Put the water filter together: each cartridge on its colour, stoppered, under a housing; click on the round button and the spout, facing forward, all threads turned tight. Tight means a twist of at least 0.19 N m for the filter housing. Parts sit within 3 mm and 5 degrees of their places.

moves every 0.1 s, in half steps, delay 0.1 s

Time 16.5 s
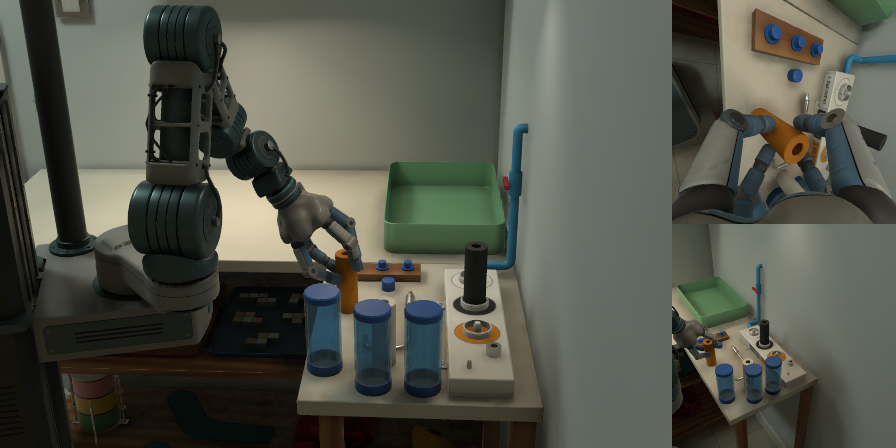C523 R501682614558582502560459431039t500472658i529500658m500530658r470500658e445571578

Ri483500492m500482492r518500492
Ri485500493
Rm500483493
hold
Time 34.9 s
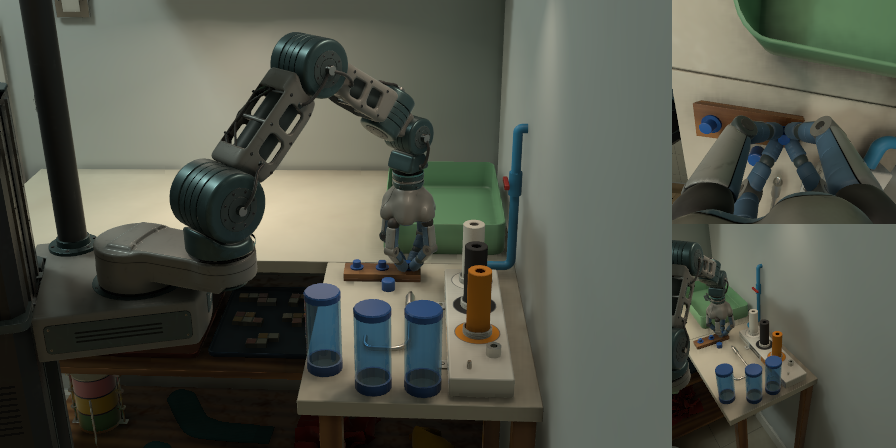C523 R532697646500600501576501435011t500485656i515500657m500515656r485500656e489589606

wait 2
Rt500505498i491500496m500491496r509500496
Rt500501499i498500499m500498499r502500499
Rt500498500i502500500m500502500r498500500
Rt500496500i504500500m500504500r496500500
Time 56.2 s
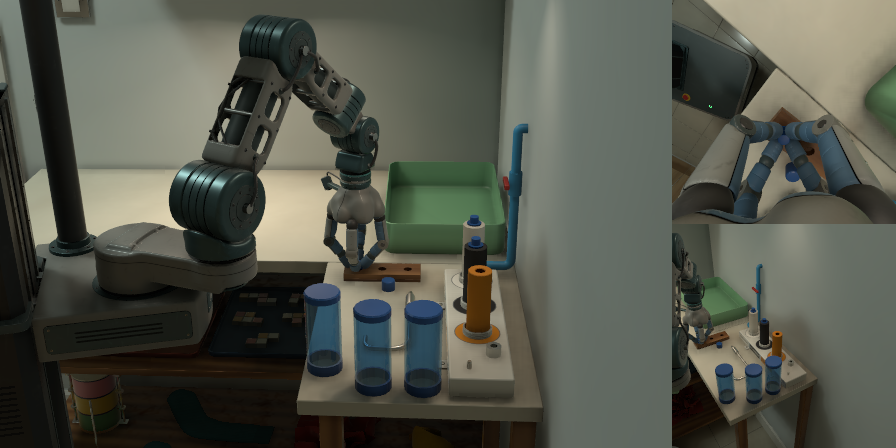C523 R507697648500600500598500482012t500485656i515500656m500515656r484500656e477582606

Ri491500496m500491496r510500496
Rt500507497i490500495m500490495r511500495
Ri489500495m500489495r512500495
Rt500504498i494500497m500494497r506500497
Rt500499500i500500499m500501500r499500500
Rt500497500i502500500m500502500r497500500
Rt500496500i504500500m500504500r496500500
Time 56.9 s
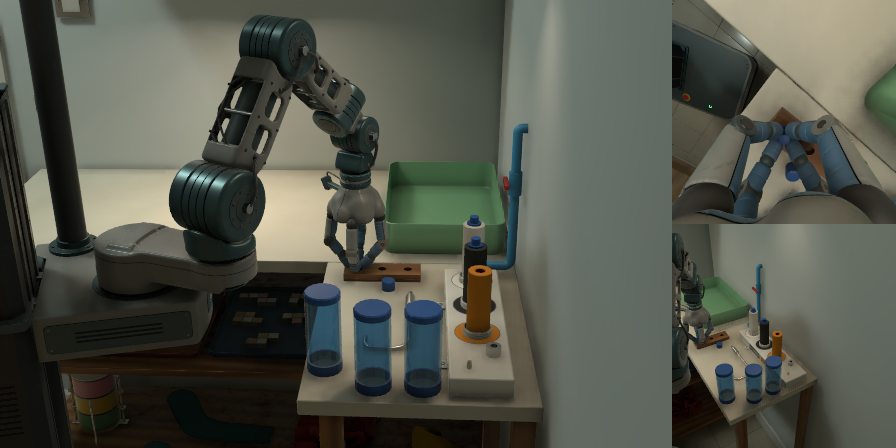C523 R507697648500600500598500482013t500484656i516500656m500516657r484500656e477582606

Rt500496500i504500500m500504500r496500500
hold
Rt500498500i503500500m500503500r498500500
Rt500498501i503500501r498500501
Rt500497501m500502501r497500501
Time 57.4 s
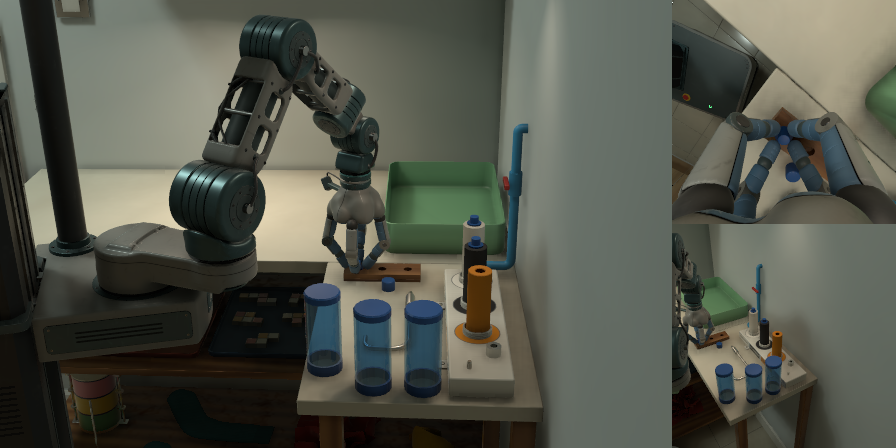C523 R507697648499600500598500482022t500479656i521500656m500521656r480500656e477582606

R500502500i502500501m500502501
R500504500
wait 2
Ri502500501m500502501r498500501
Rt500511501i490500501m500490501r510500501
Rt500503499i496500498m500496498r504500498
Rt500507497i488500495m500488495r512500495
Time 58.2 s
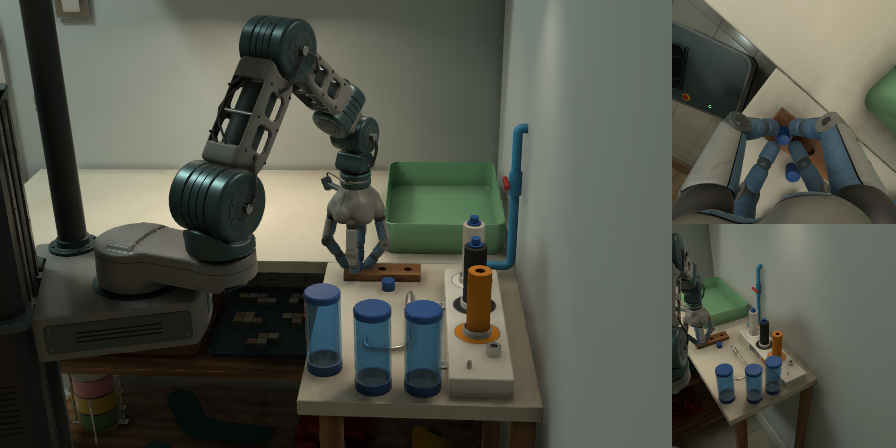C523 R507697648500600500598500482022t500480658i521500658m500521658r479500658e477582606

Ri493500496m500492496r508500496
Ri495500498m500494498r506500498
Rt500503499i494500498m500495498r506500498
Rt500504499i492500497m500494497r507500497
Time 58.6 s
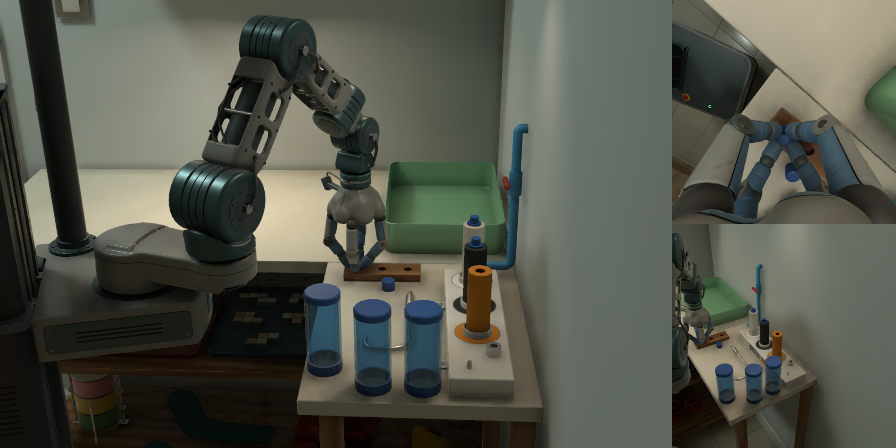C523 R507697648500600500598500482012t500484656i516500656m500515656r485500656e477582606

Rt500505498i491500496m500492496r508500496
Ri490500496m500491496r510500496
R500500500t500506497i489500495m500490495r511500495
R500478498i488500494m500489495r512500494
R502450498500498500500
R504418494500496500500
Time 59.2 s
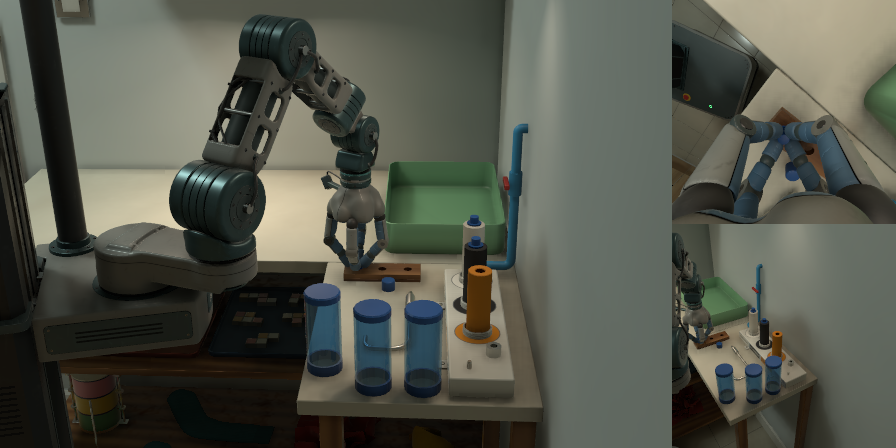C523 R507696648499600500598501482011t500485656i515500656m500515656r485500656e477581605

R509398487500494500500
R518394473500492500500
R527400458498490500500
R539414443498490500500
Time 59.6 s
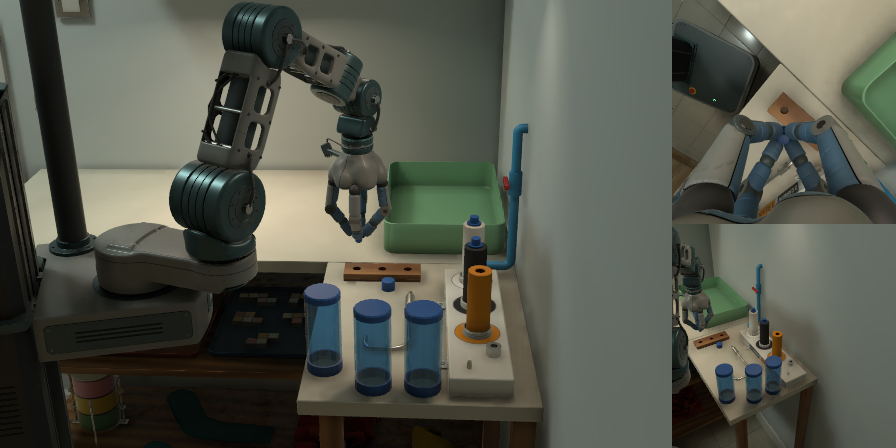C523 R509676645500600500599500486011t500485656i515500656m500514656r485500656e471574596

R548428433498490500500
R555444420500492502500
R559460414500492502500
R560476408498492500500
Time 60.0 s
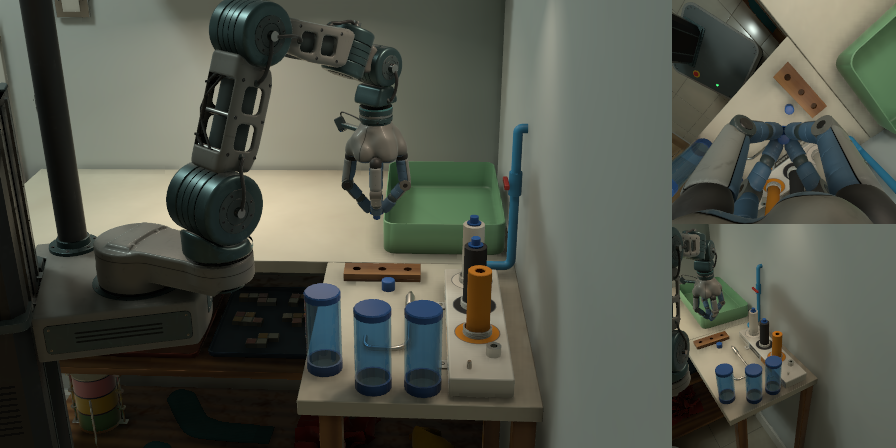C523 R518661631500600500600500493011t500485656i515500656m500514656r485500656e469571585

R562488408498492500500
R562496408500494500500e520512467
R562500406500496500500
R562500406498496498500
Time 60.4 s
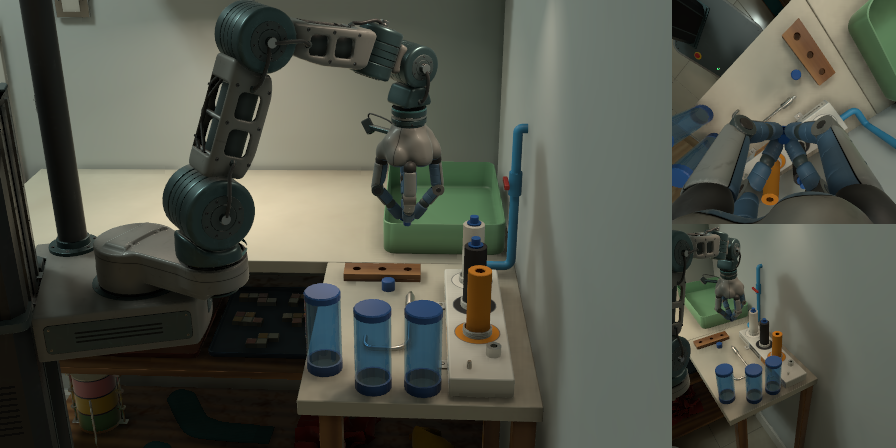C523 R531657612499600500600501499011t500485656i515500656m500514656r485500656e472572578

R562500408498496498500
R562502410500496500500
R562502406500496500500
R560502410500494498500
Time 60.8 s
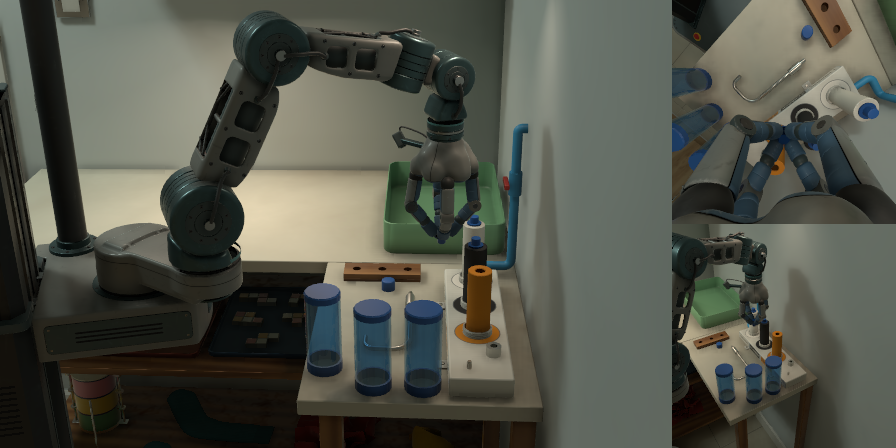C523 R544657593499600500600501502011t500485656i515500656m500514656r485500656e478575572

R555504422498492498500
R537508446498492500500
R518512473
R507508492500498498500
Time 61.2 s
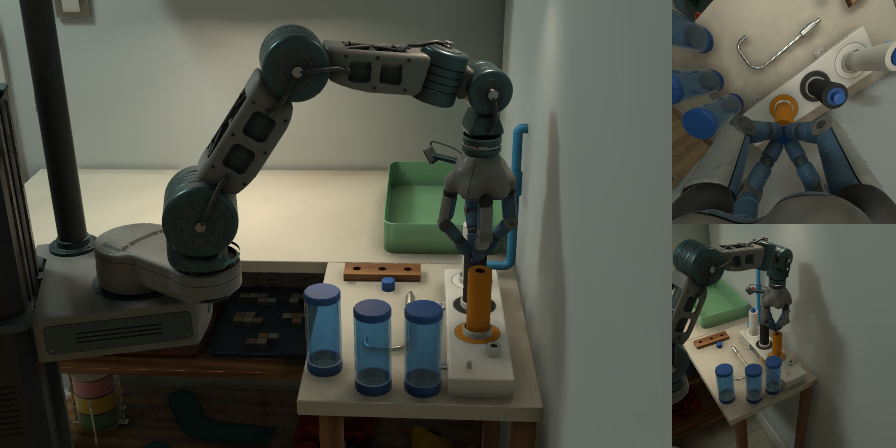C523 R555658576499600500600501507011t500485656i515500656m500514656r485500656e486580568

R502502500
hold
hold
hold
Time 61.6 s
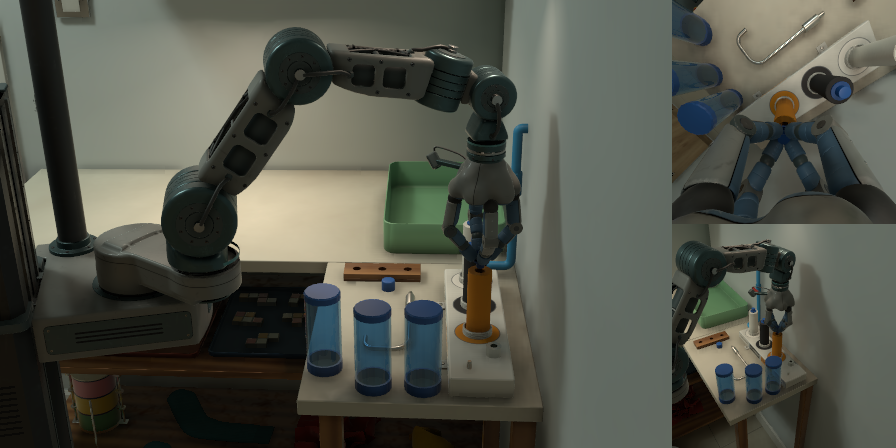C523 R556659575499600500600501508011t500485656i515500656m500514656r485500656e486580567

Rt500508496i484500491m500486492r515500491
R500504502t500512494i479500487m500480488r521500487
R500508502t500513493i478500486m500479487r522500486
R500512502
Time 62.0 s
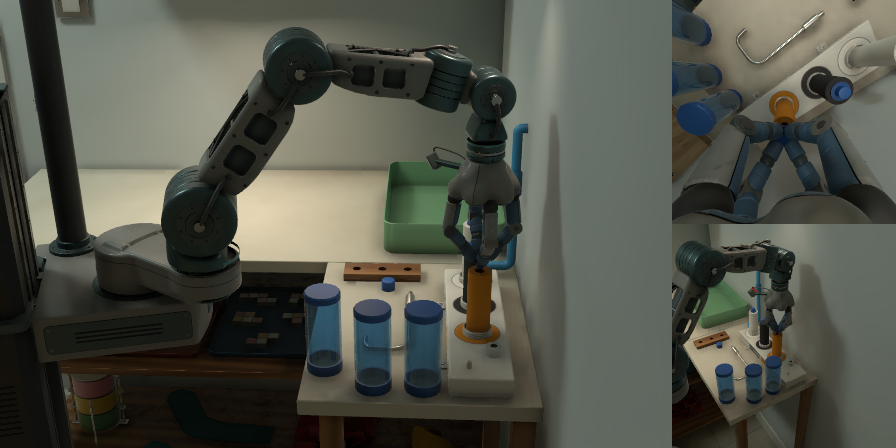C523 R556660575499600500600501508010t500485656i514500656m500514656r486500656e486580567

R500512500500500498500
R500512500
R498512500
R498512500
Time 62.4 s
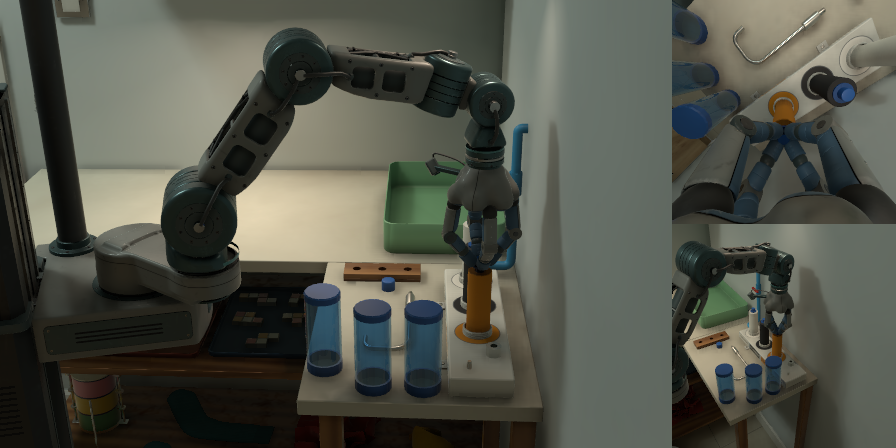C523 R556662576500600500600500508010t500485656i514500656m500514656r486500656e486580568

R500514500
R500516500
R500520500
R500522500
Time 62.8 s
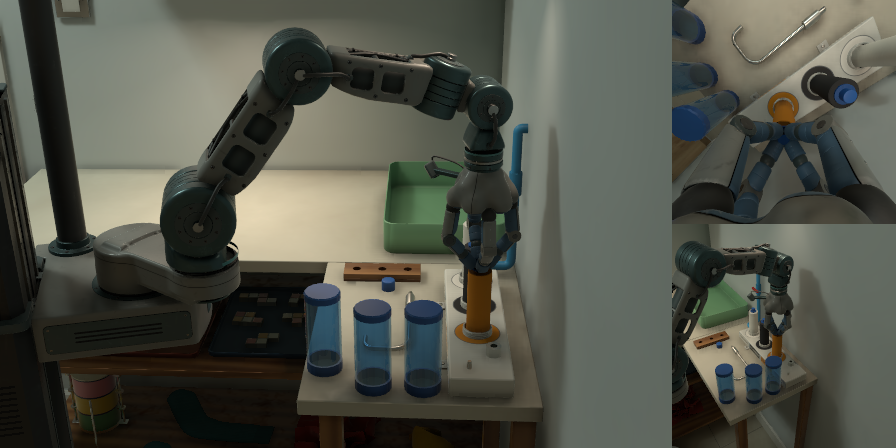C523 R556663576501600500600499508010t500485656i514500655m500514655r486500656e486580568

R500526498
R500528498
R502500500
hold
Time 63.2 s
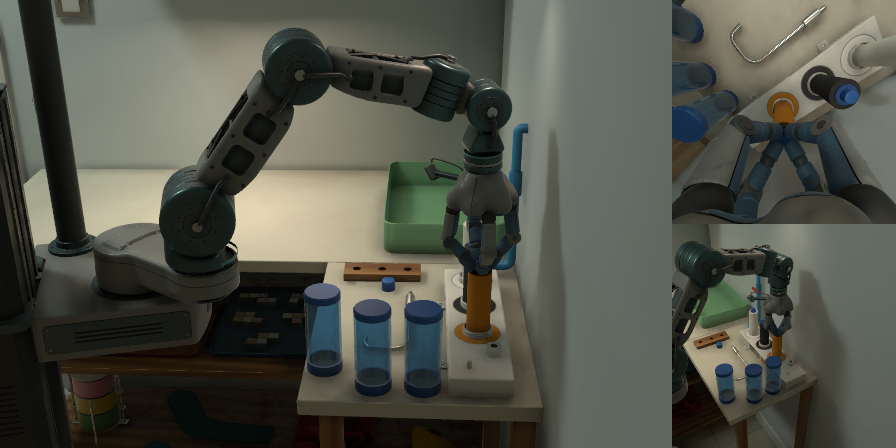C523 R556664576501600500600499508009t500485655i514500655m500514655r486500655e487580568

hold
hold
hold
hold
R498502498t500509495i485500492m500485492r515500492
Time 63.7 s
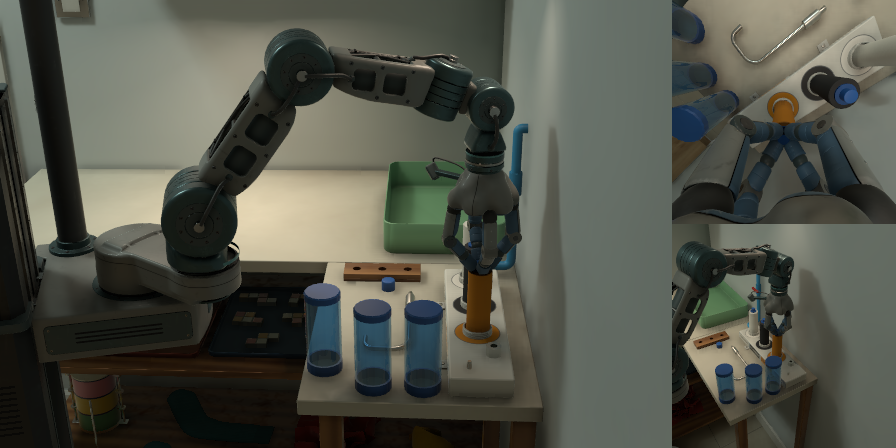C523 R556664576500600500600500508009t500485655i514500655m500514655r486500655e487581568

R498504498t500503499i496500498m500496498r505500498
R500502500t500499500i501500500m500501500r499500500
R500502500t500497500i503500500m500503500r497500500
Rt500495500i505500500m500506500r494500500
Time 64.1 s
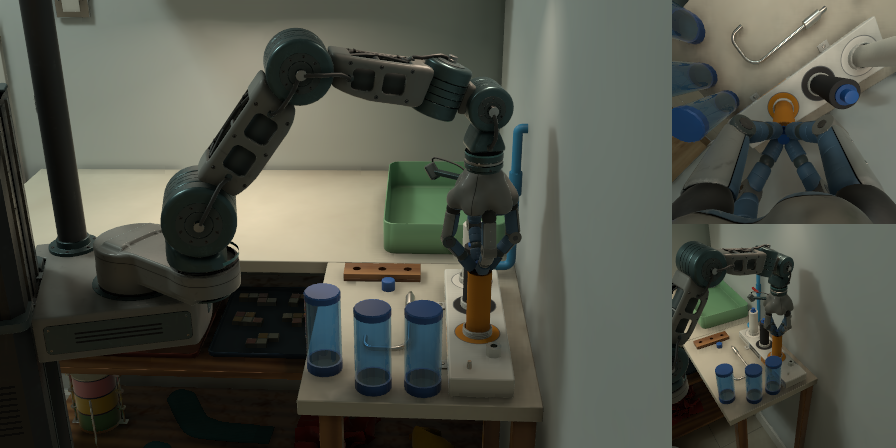C523 R556664576500600500600500508013t500484656i516500656m500515656r484500656e487580568

Rt500492501i508500501m500509501r492500501
Ri508500501m500508501r492500501
Ri505500501m500505501r495500501
hold
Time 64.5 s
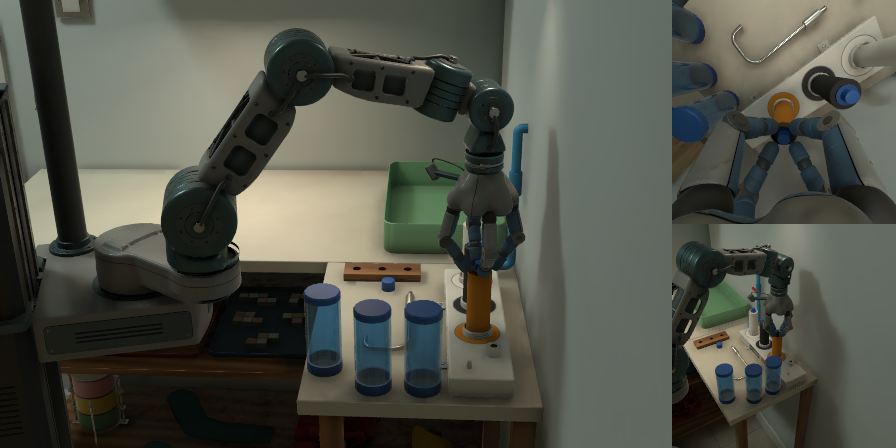C523 R556664576500600500600500508029t500476657i524500657m500524657r476500657e487580568

R498488498500498500500t500499501i502500501m500502501
R496470494500496500500
R481464481500488500500t500495500i505500500m500505500r495500500
R463474460500476500500m500505500
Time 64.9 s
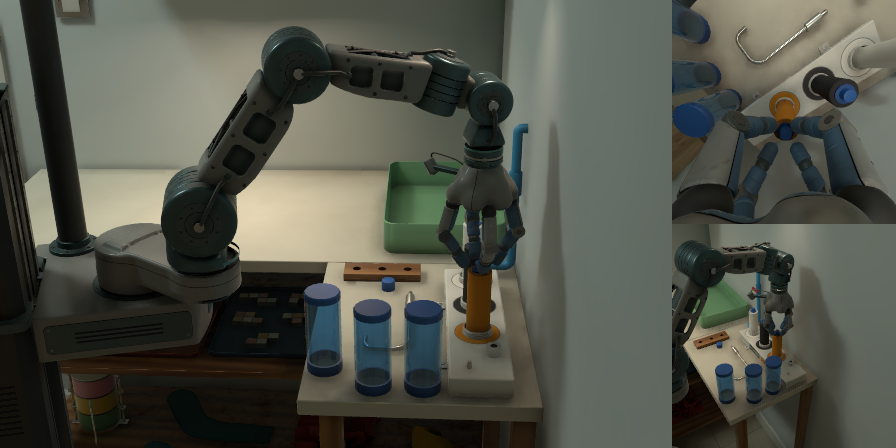C523 R555660575501600500599500510032t500474658i526500657m500526657r475500657e486580567

R446490441500468502500t500492500i508500500m500508500r492500500
R436498432500464502500
R436502434500464500500t500492500i508500500m500508500r491500500
R440504440500464500500
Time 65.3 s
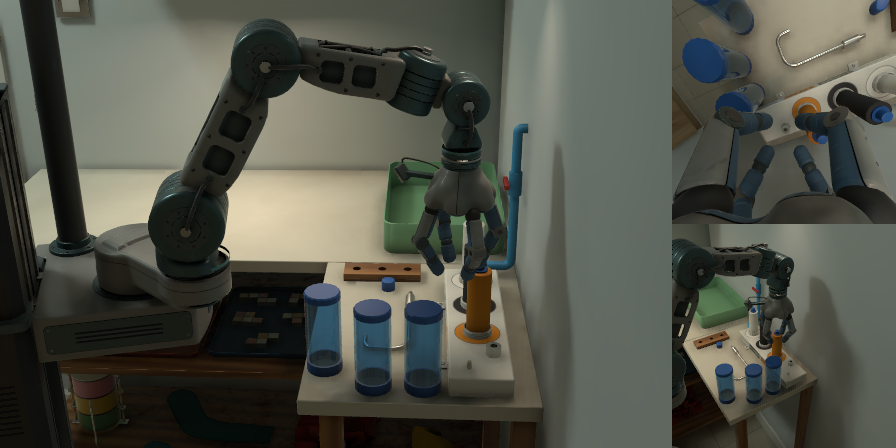C523 R544658563500600500594500533049t500466658i534500657m500534657r467500657e476575561

R449506447500464502500t500492500i508500500m500508500r492500500
R459508454500464502500r494500500
R468508464500464500500t500493500i508500500m500508500r492500500
R476508473498466500500
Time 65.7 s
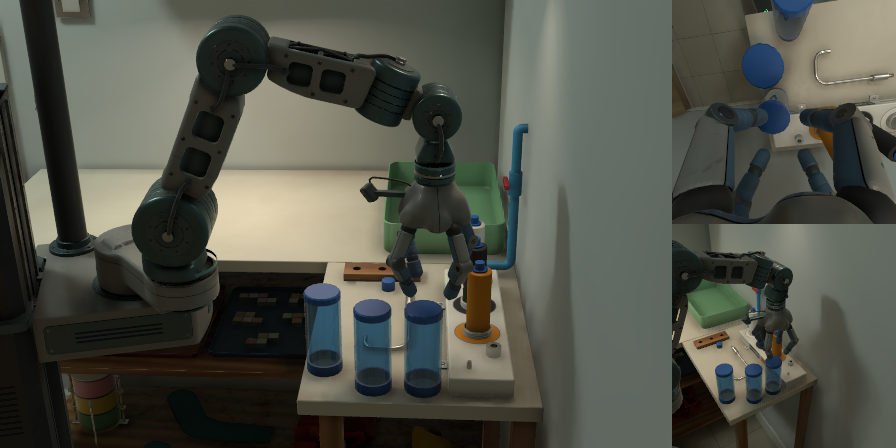C523 R534660552500600500583500556065t500457658i542500657m500542657r458500657e466573555

R483510483498472502500t500496500i505500500m500505500
R489512491500484502500r498500500
R496508496500492500500m500501500
R498504498
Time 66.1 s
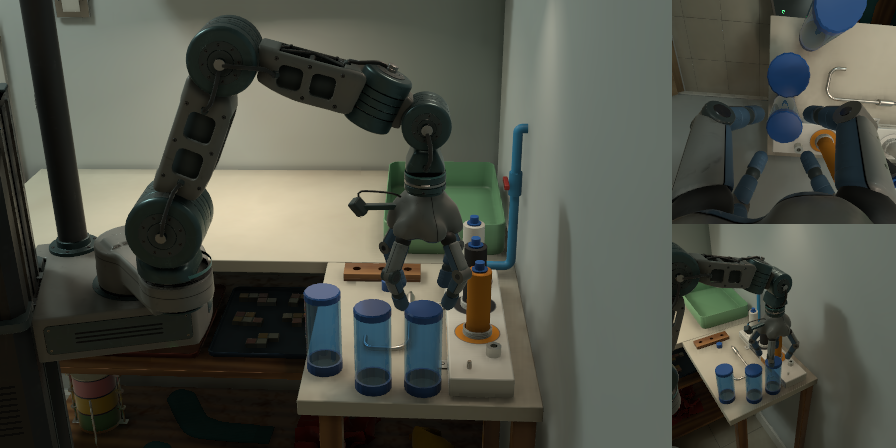C523 R531662549500600500572500570075t500453658i547500657m500547657r453500657e463572553

hold
R500500500
hold
R500504500
R502528500
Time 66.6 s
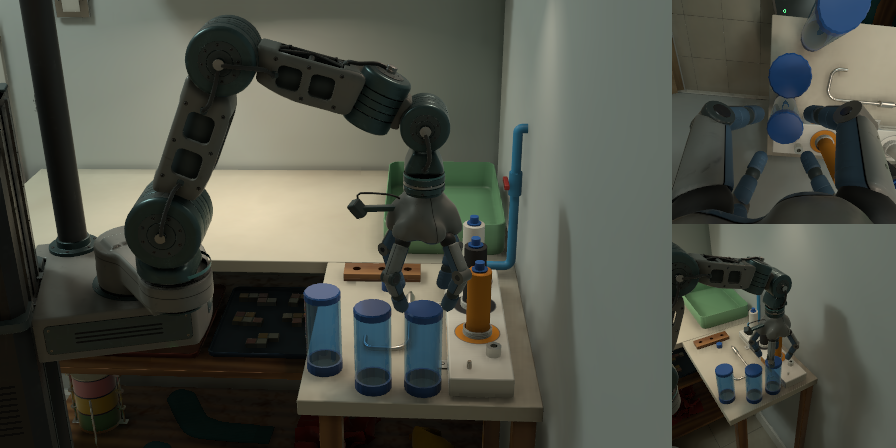C523 R531662548500600499571500570076t500453658i547500657m500547657r453500657e463572553

R502552502502500502500
R502550502
R500530500
R500512500
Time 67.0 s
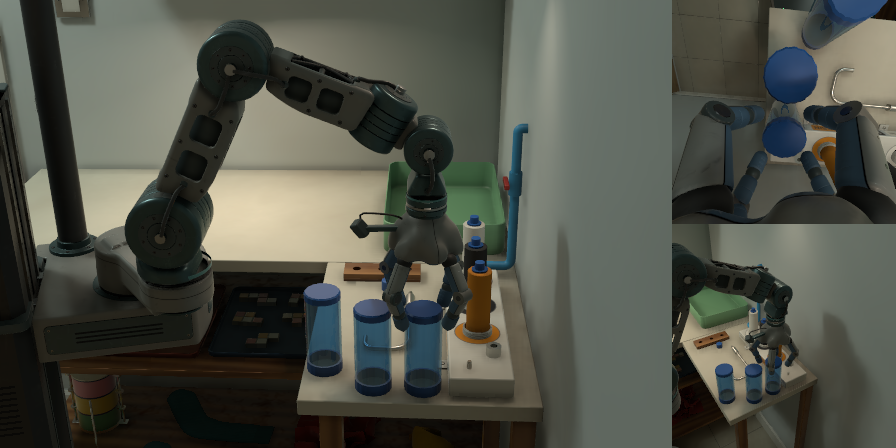C523 R531671549499600500571501570076t500453658i547500657m500547657r453500657e466574552

hold
hold
Rt500506500i494500500m500494500r506500500
Rt500512500i488500500m500488500r512500500
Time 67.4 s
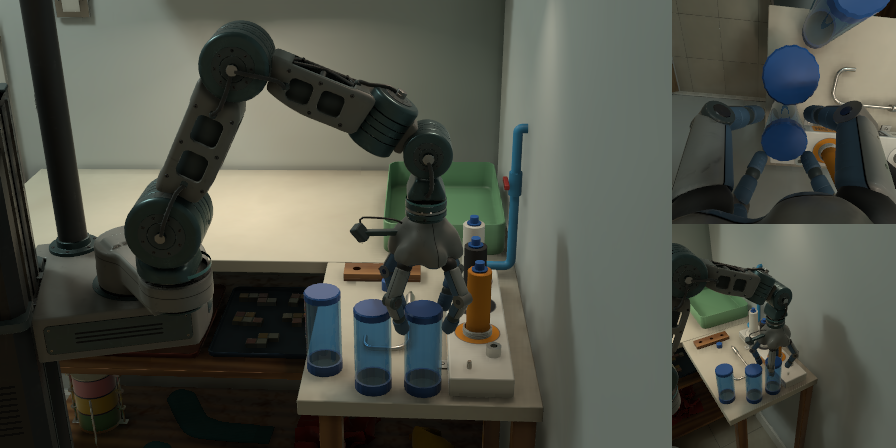C523 R531672549499600500571500570075t500453658i547500657m500547657r453500657e467574552

Rt500512500i488500500m500488500r512500500
Rt500511500i488500500m500488500r512500500
Rt500503499i496500499m500495499r504500499
Rt500507497i490500496m500489496r510500496
Rt500511495i483500493m500482493r517500493
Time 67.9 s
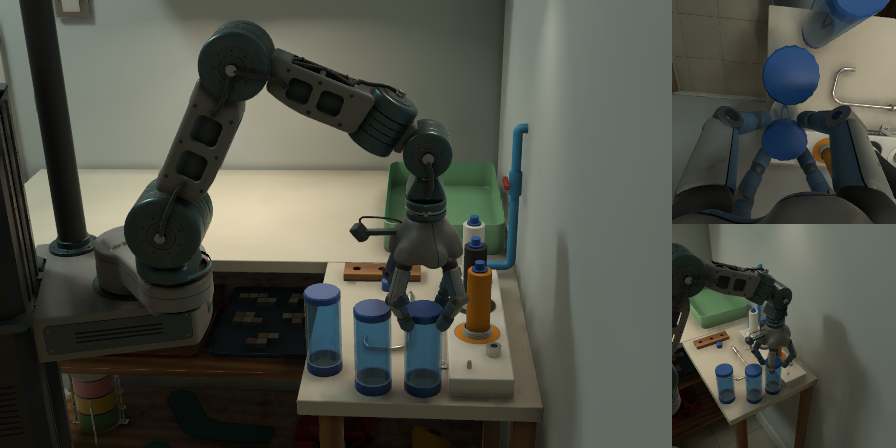C523 R531671549499600500571500570054t500464658i537500658m500537658r464500658e467574552

Rt500512495i482500493
Rt500511496m500482493
hold
hold
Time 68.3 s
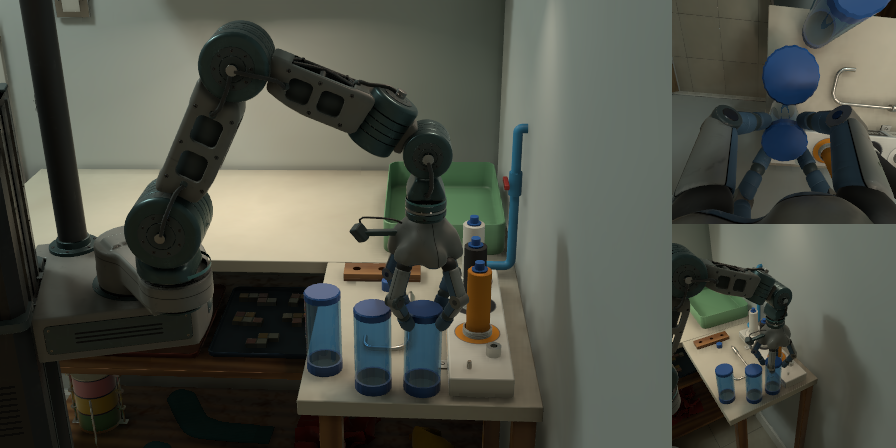C523 R531672549499600500571500570052t500465657i536500657m500536657r465500657e467574552

R498470500500488498500
R498438500500474496500
R500412504500460494500
R503402512500450494500
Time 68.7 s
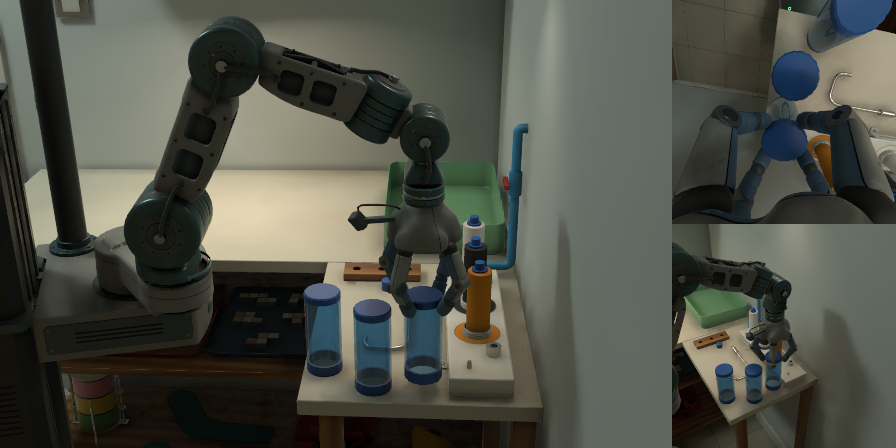C523 R531663549501600500562499578052t500465657i536500657m500536657r465500657e464573552

R507398522498440494500
R508400532496434494500
R513408547496432494500
R518418559496430492500e497498512
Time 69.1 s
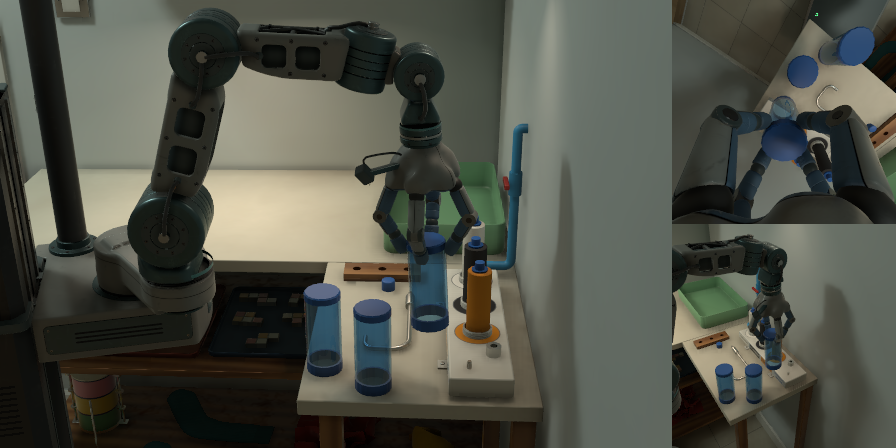C523 R532642554506600500522499597052t500465657i536500657m500536657r465500657e457570554

R521432573494430492500
R521446583494432492500
R528460594494434492500
R530472596492438493500
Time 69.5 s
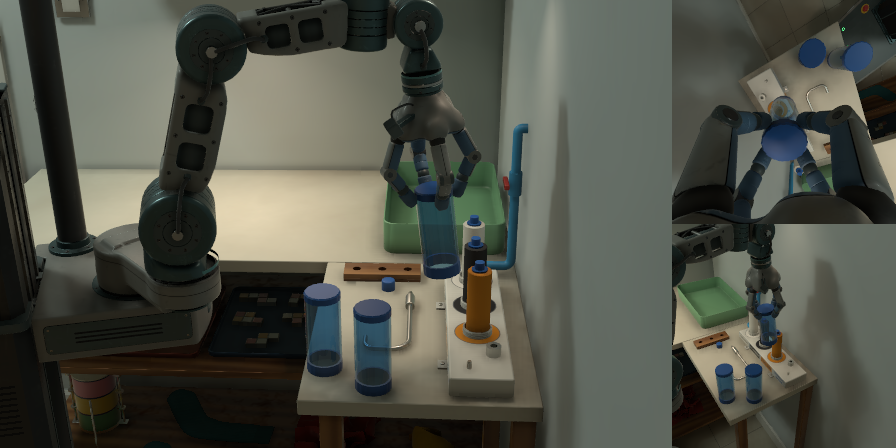C523 R537629570512599500473503596052t500465657i536500657m500536657r465500657e457569558

R528484598492442493500
R528492602492444495500
R528498602492446495500
R530500600492450495500
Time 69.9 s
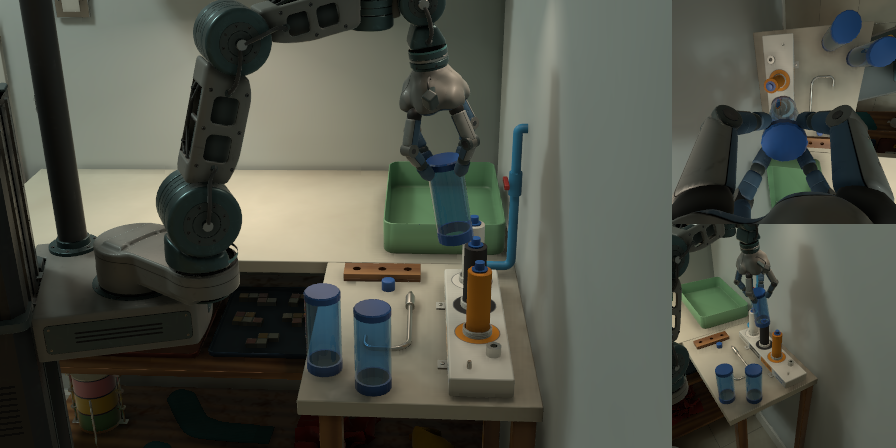C523 R543626591516599500436510576052t500465657i536500657m500536657r465500657e464570569

R530500600492450493500
R528500600490450493500
R526502597490454493500
R524504587492460495500
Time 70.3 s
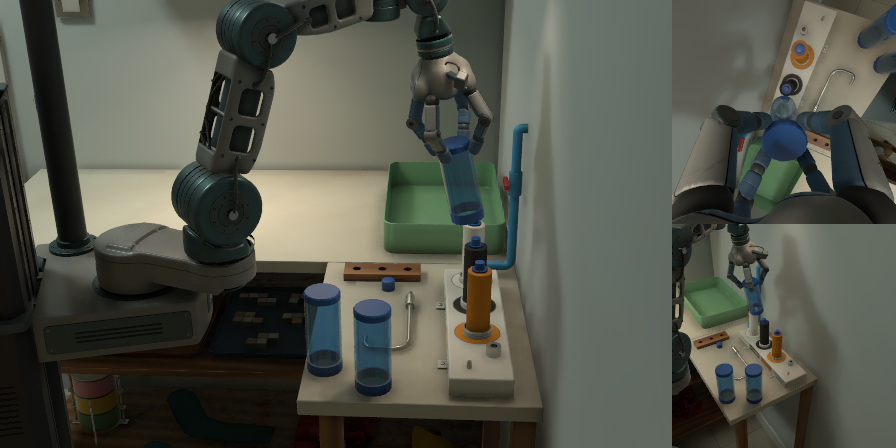C523 R549626612520598500414518548052t500465657i536500657m500536657r465500657e471571582

R515508555494470496500
R507510524496482496500
R500508504
R500502500
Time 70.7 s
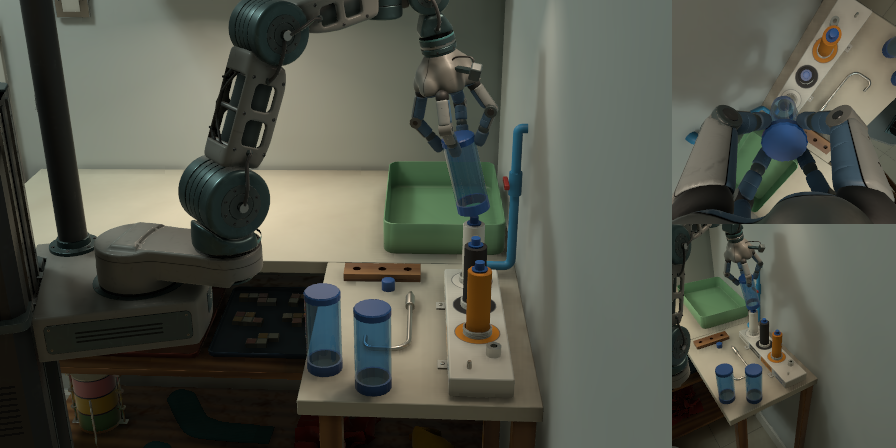C523 R552628622523597500407522530052t500465657i536500657m500536657r465500657e475572591

hold
hold
hold
hold
R506510500502498504500
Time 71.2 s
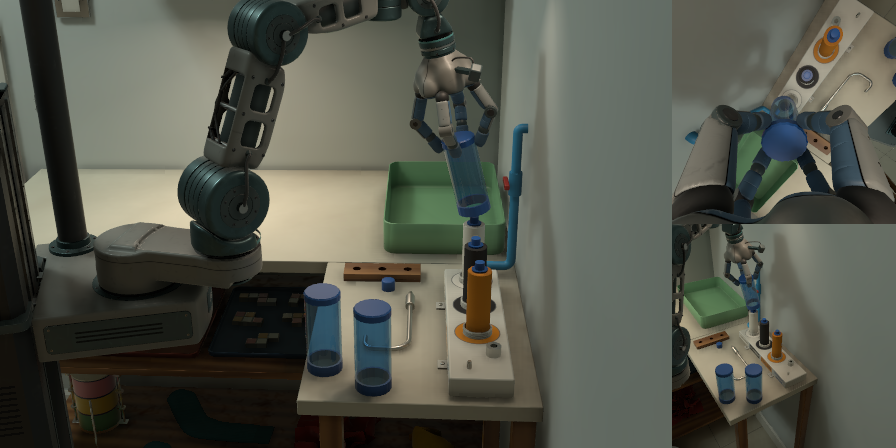C523 R552628622523597500407522530052t500465657i536500657m500536657r465500657e475572590

R512524499505498510500
R520538499503500514500
R524548502499500518500e555536509
R528560506497500522500
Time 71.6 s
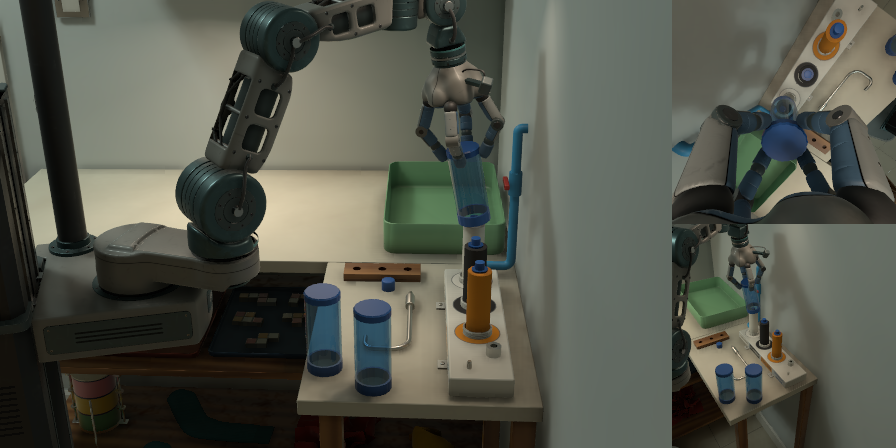C523 R555634622516599502406514530052t500465657i536500657m500536657r465500657e479574589

R530570504497500522500
R526572500499500518500
R516568501499500514500
R508560498t500510497r517500494
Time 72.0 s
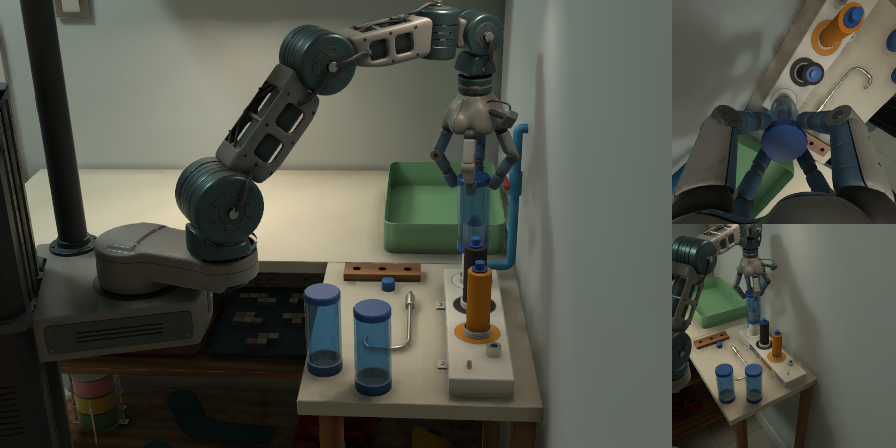C523 R560648623501600500404501529052t500465657i536500657m500536657r465500657e493584592

R502552500
R500538500
R500524500
hold
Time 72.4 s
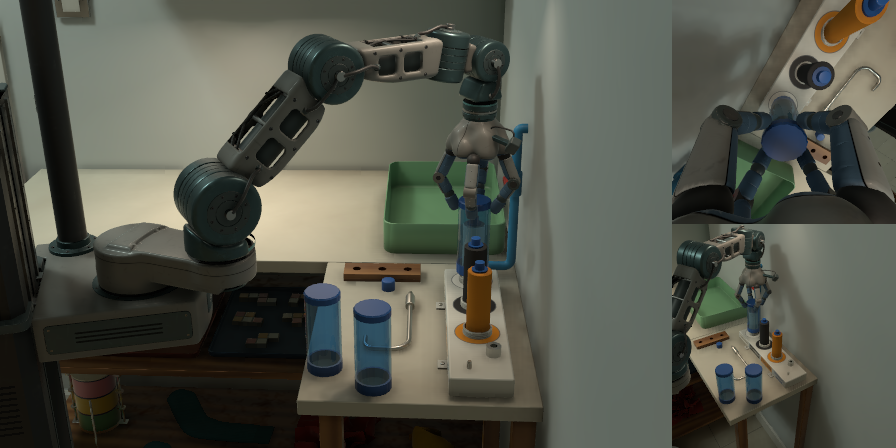C523 R561658622499600499404499529052t500465657i536500657m500536657r465500657e496588592

R500502500
hold
hold
R498500500
R498504502
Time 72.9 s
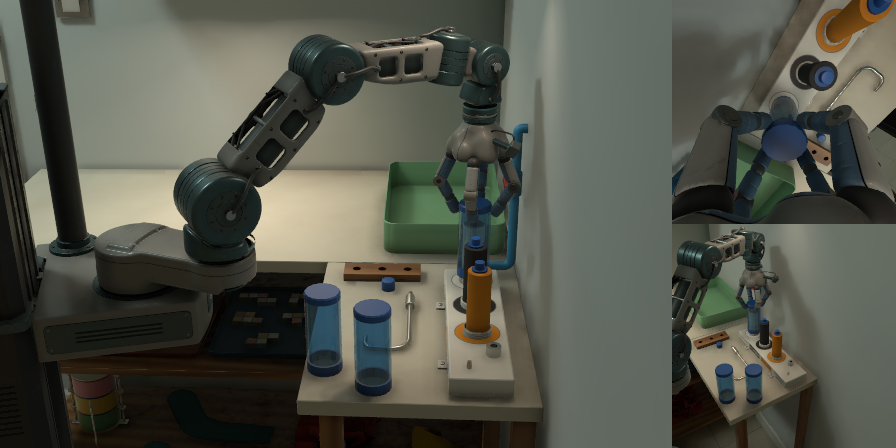C523 R561659622499600500404499529052t500465657i536500657m500536657r465500657e496588592

R498506502
R500508502
R500508500500524500500
R500508500500568500500
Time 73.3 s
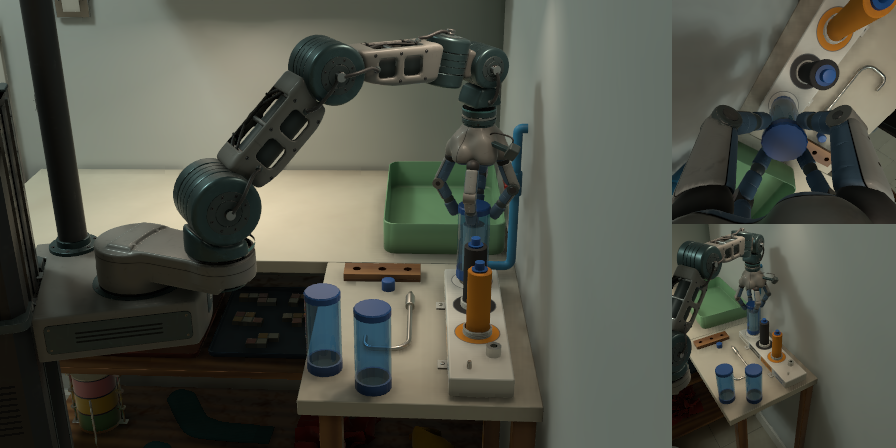C523 R560661623499600500405499531052t500465657i536500657m500536657r465500657e496588592

R500508500500602500500
R500510500500614500500
R500510500498616500500
R500508500498616502500
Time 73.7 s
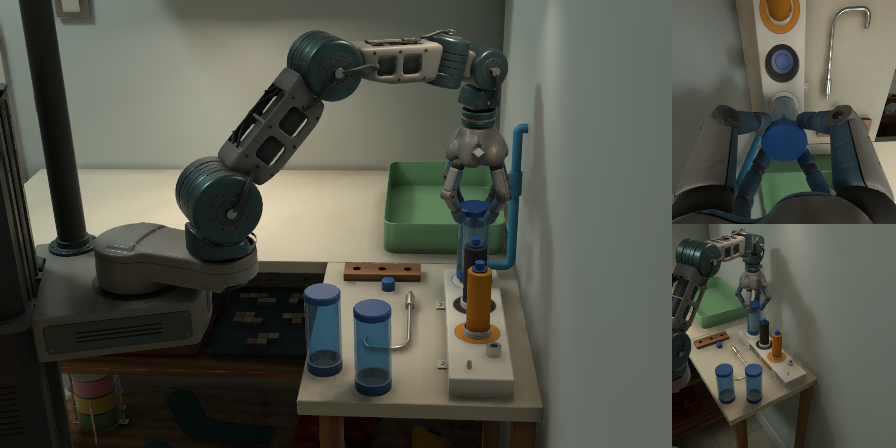C523 R560661623500600500448500585052t500465657i535500657m500536657r465500657e496586592

R500508500498616502500
R500508500498616500500
R500508500498616500500
R500506500500616500500
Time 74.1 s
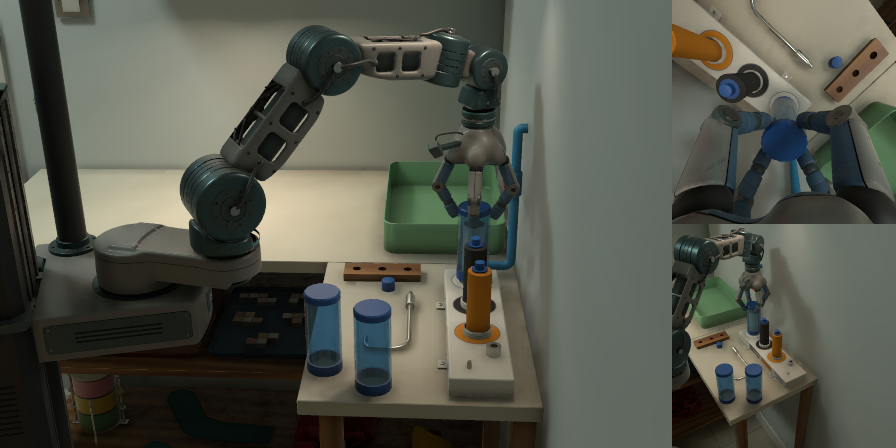C523 R560661623500600500528500596052t500465657i536500657m500535657r465500657e496585594

R500506500500614500500
R500506500498614500500
R500506502498616502500
R500506502500616502500
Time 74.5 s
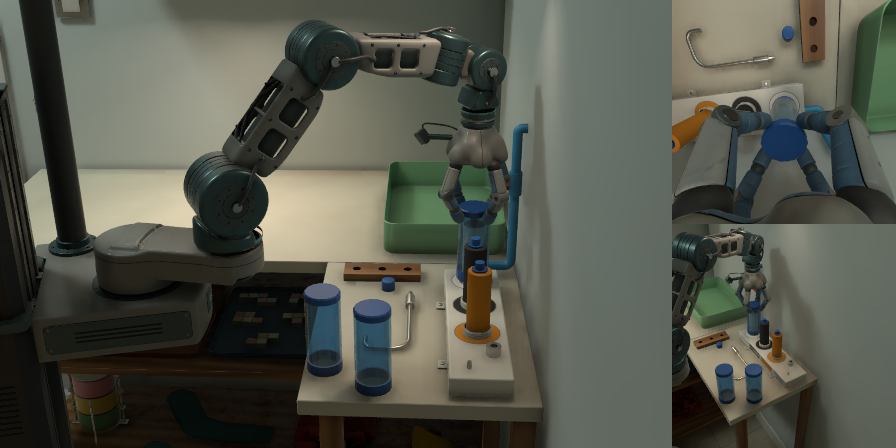C523 R560661623500600500589500545052t500465657i535500657m500535657r465500657e495583596

R500506500500616500500
R500506500498616500500
R500506502498616500500
R500504500498616500500
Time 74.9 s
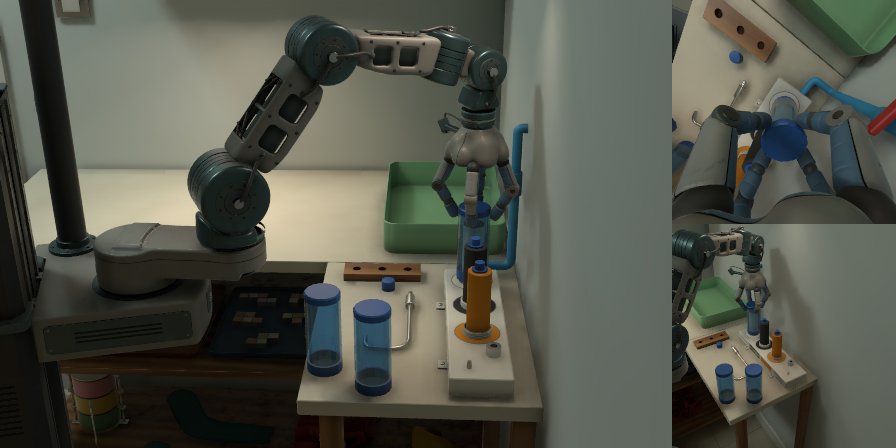C523 R560661623499600500593500464052t500465657i535500657m500535657r465500657e495582598

R500504500498616500500
R500504500500616500500
R500504500500614500500
R500504500498614500500
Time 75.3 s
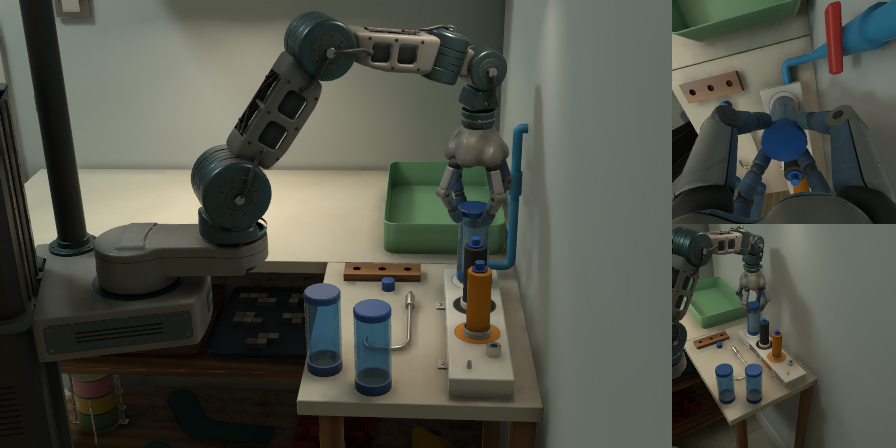C523 R560661623500600500536500407052t500465657i535500657m500536657r465500657e494580600

R500502500498592502500
R500502500500548500500
R500502500500514500500
hold
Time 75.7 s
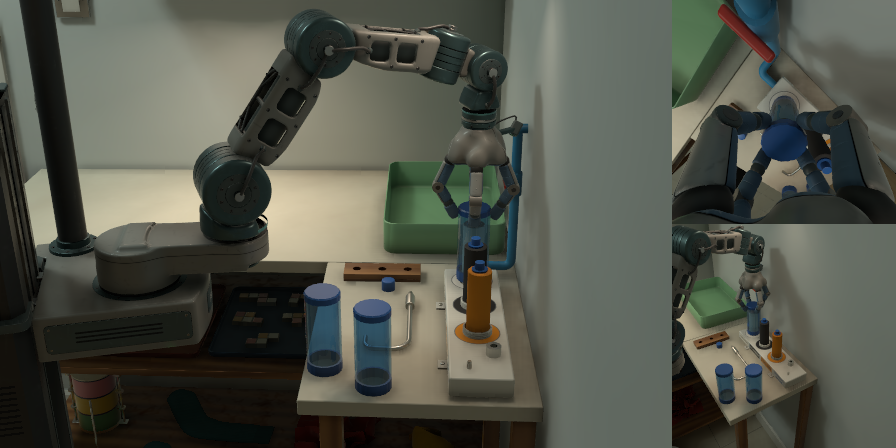C523 R560661623499600500486500401052t500465657i535500657m500536657r465500657e494580602

hold
R500498500t500505499i492500498m500491497r509500497
R500496500t500499500i501500500m500499500r501500500
Rt500498500i502500500m500502500r498500500
R500498500500492500500t500496500i504500500m500504500r496500500
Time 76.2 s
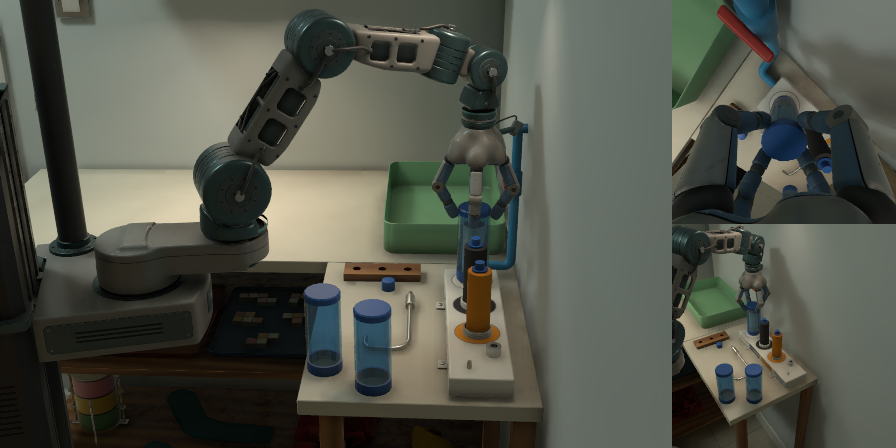C523 R560661623499600500485500401054t500463657i537500657m500537657r464500657e494580602

R500498500500454500500t500494500i506500500m500506500r494500500
R500498500500412500500t500494500m500506500r494500500
R500500500500390502500m500504500
R500500500502384502500
